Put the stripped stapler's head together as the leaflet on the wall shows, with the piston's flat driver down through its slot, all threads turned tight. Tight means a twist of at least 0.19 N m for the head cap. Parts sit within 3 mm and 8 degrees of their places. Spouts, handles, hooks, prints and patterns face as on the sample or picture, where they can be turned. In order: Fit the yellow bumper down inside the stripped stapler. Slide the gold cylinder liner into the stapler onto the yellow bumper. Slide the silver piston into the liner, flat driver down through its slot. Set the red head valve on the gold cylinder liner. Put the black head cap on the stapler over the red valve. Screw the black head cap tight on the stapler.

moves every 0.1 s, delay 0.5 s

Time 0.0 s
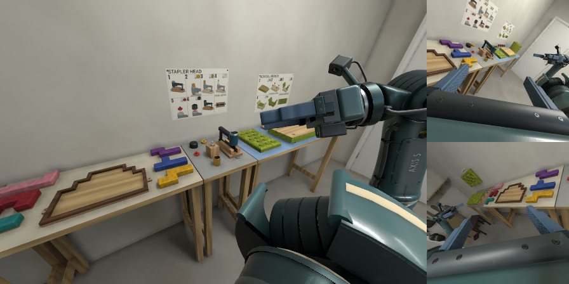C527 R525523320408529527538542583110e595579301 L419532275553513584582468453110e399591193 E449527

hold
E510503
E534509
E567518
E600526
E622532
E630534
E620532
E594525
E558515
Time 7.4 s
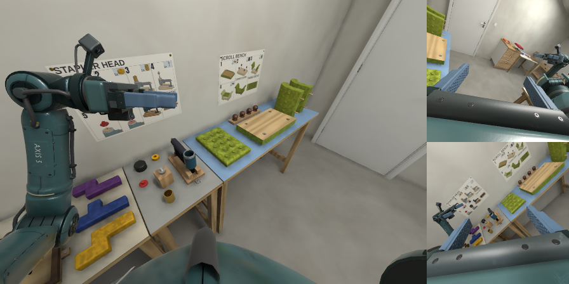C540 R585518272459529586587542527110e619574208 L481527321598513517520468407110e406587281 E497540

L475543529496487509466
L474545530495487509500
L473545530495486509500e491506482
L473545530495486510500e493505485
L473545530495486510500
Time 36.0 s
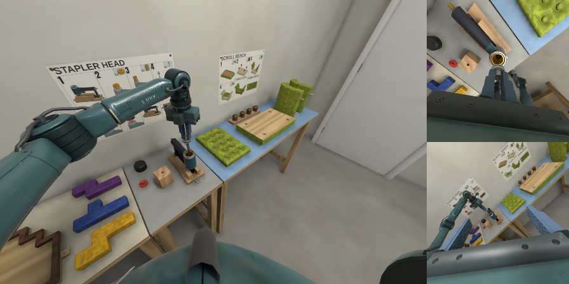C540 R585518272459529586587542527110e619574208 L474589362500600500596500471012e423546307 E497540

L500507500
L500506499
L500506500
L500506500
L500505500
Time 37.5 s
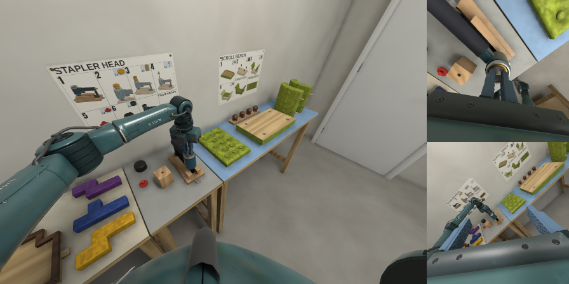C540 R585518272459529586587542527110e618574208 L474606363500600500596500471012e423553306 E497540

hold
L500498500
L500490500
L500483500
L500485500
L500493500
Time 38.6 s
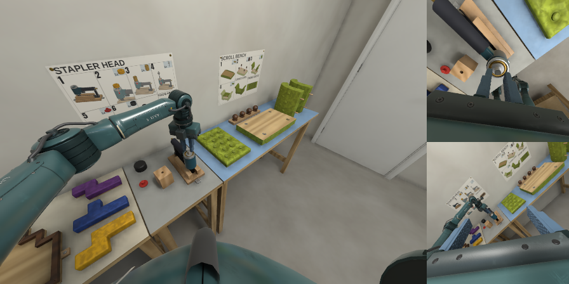C540 R585518272459529586587542527110e619574208 L474601362500600500596500471023e423551306 E497540

hold
hold
hold
L500501500
L500508500
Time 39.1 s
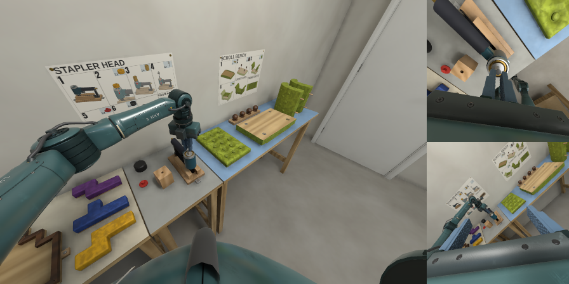C540 R585518272459529586587542527110e619574208 L474601362500600500596500471001e423551306 E497540

L500517500
L500521500
L499523500
L499525500
L500525500499500501500
L499521500
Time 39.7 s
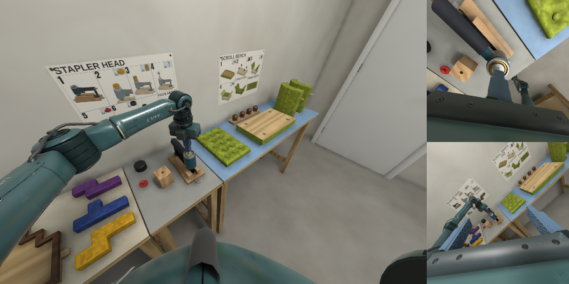C540 R585518272459529586587542527110e619574208 L474604362500600500596500471000e423552306 E497540

L499517499
hold
L499514499
hold
hold
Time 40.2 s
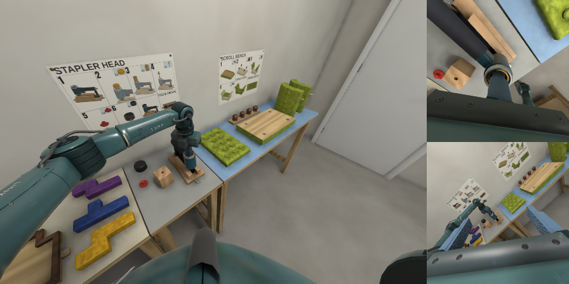C540 R585518272459529586587542527110e618574208 L474613363500600500596500471000e424556306 E497540

L500490500499500500500
L498469499501499500500
L486460498507497499500
L472473492512495498540
L460495489514494498500
L455514486514493498500
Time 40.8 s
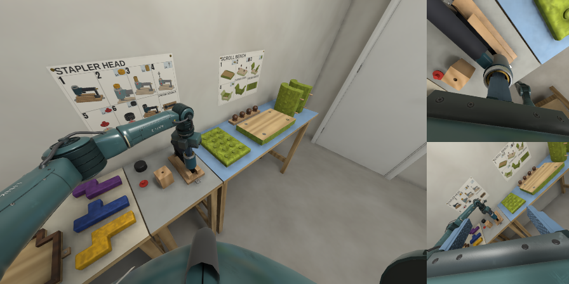C540 R585518272459529586587542527110e618574208 L474612362500600500596500471000e424556306 E497540

L453521485515493498500
L453521485515494498500
L453521485514494499500
L453522486514493499500
L454523486515493498500
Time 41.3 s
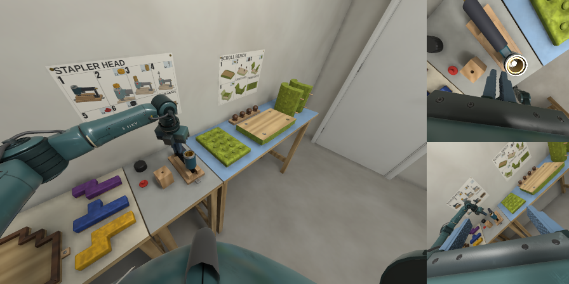C540 R585518272459529586587542527110e619574208 L456604358502597523598502482021e401553296 E497540

L455524486515494498500
L459528488514494499500
L466531491513495499500
L479530494509496499500
L490524497505498500500
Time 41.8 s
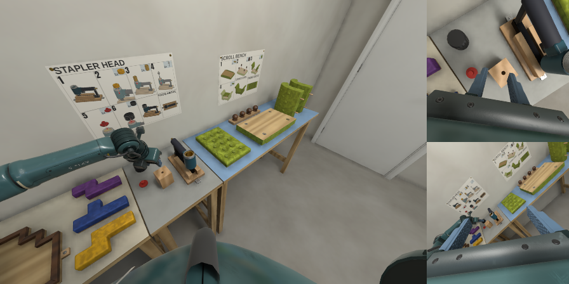C540 R585518272459529586587542527110e619574208 L434615351501588547600502493040e379558272 E497540

L497514499502499500500
hold
hold
hold
L500505505
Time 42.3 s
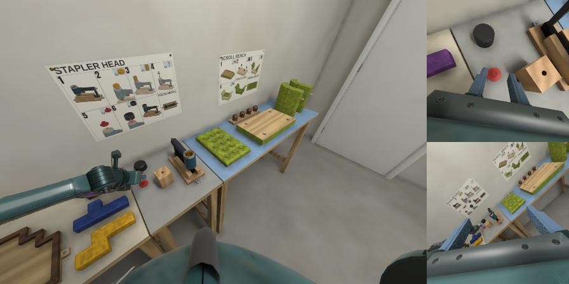C540 R585518272459529586587542527110e619574208 L419630347499578563600500501040e372562258 E497540

L500512509
L500517509
L500517508
L499515505
L500512502
hold
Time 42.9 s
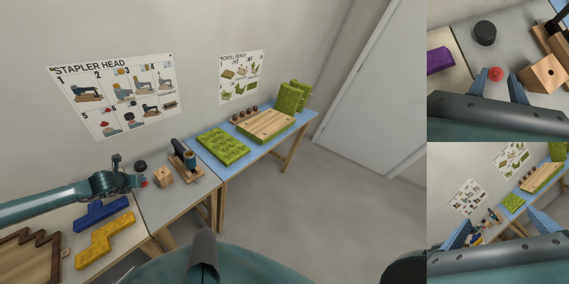C540 R585518272459529586587542527110e619574208 L419632348499577563600500502040e374564259 E497540

L500502500
hold
L500500500500500500467
hold
hold
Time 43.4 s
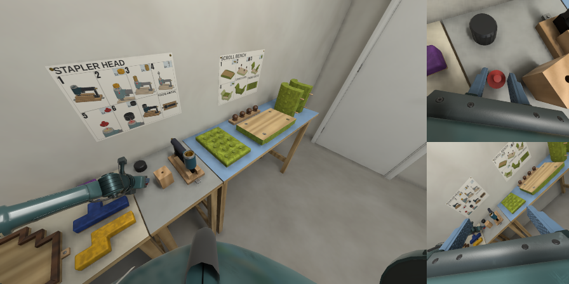C540 R585518272459529586587542527110e619574208 L419640351499578563600500502040e376567261 E497540

hold
hold
hold
hold
hold
L500487500500501500500
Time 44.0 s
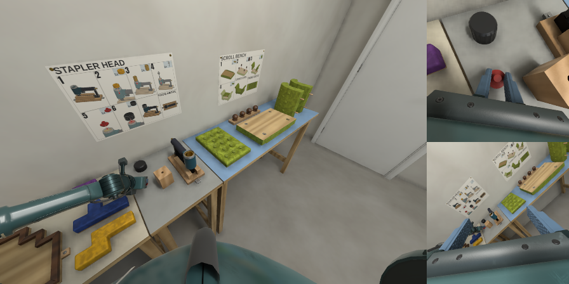C540 R585518272459529586587542527110e619574208 L419640351499577563600500502016e376567261 E497540

L501472501500502500500
L506458502501503500500e492480499
L512452502500504500500
L520451504500505500500
L528455506500505500500
L537460509500505500500
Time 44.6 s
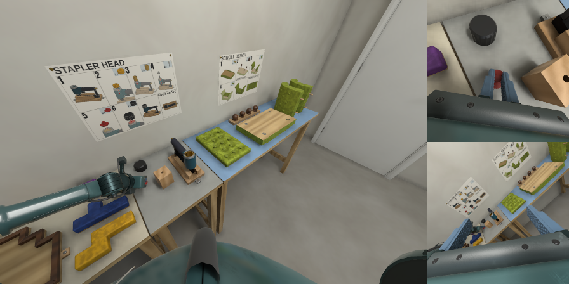C540 R585518272459529586587542527110e619574208 L419635351500577563600500500014e375565260 E497540

L543467510499505500500e513496528
L546472511500505499500
L548474512500506499500
L549475512500506500500
L549477512500505500500
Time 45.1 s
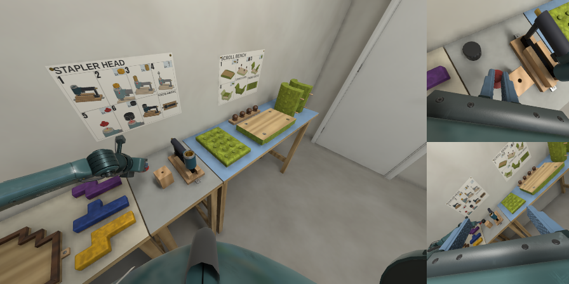C540 R585518272459529586587542527110e619574208 L431610353505577564600500492014e375558265 E497540

L549484511500505500500
L545492510500504500500e531499529
L531505507501503500500
L516515504
L505514500500501499500
